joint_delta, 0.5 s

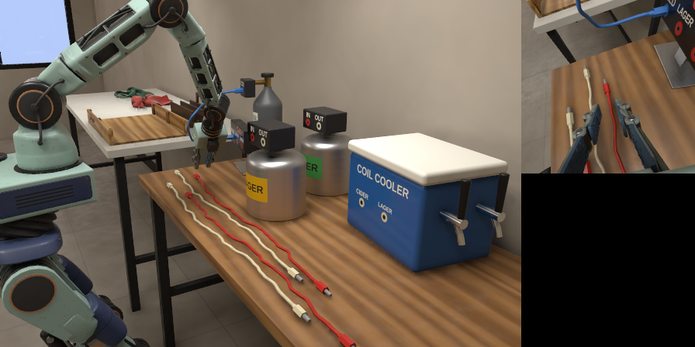R joints 21 49 27 107 45 27 59, 545 175 87, 15 62 -77, 97 -24 0, 30. Torso joints 355. Base. Camera -205 -1123 542, 58 75 -32, 79 -61 -1

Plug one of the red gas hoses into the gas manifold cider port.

R463547511470513459499500 B500500500
